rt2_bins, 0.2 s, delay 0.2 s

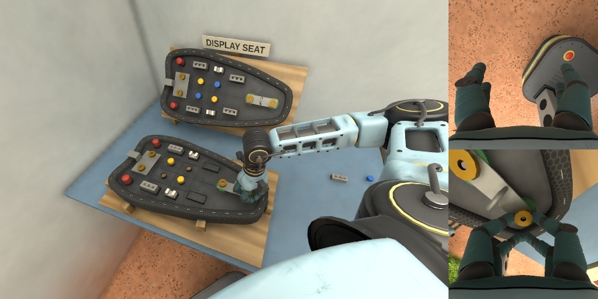R 313 -242 903, -8 0 -100, -4 -100 0, 23, tips 19 -19 131, 19 20 131, -19 7 128, -19 -8 128. L 63 318 485, 0 0 -100, 48 -88 0, 112, tips 19 66 131, 19 -66 131, -19 -66 131, -19 66 131. Base. Head -29 50. Camera 119 -37 1452, 56 -31 -77, -48 -88 0

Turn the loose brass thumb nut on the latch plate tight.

0 132 124 128 128 128 211 174 128 128 128 128 130 128 128 136 129 128 120 129 128 128 128 128 128 128 0 128 128 128 128 128 128 128 128 128 128 128 128 128 128 128 128 128
